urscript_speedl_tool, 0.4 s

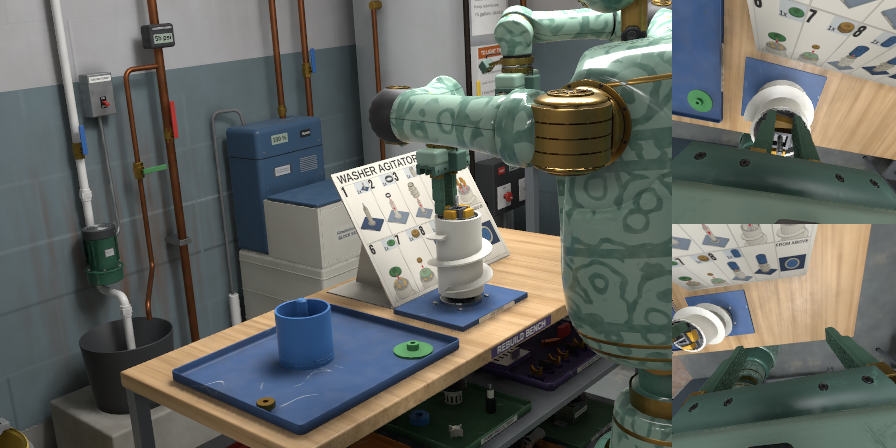R 364 295 1792, 0 100 0, 62 0 78, 110. L 183 408 1624, 0 100 2, 70 -1 72, 23. Base. Camera 613, -2 25 97, 100 8 0

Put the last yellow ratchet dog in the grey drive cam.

speedl(in_tool([0.000, 0.000, 0.000, 0.00, 0.00, 0.00]), a=5) # right
rq_move(0) # right
speedl(in_tool([0.001, -0.001, 0.001, 0.02, 0.00, 0.00]), a=5) # left
rq_move(179) # left
set_base([0.000, 0.000, 0.000])
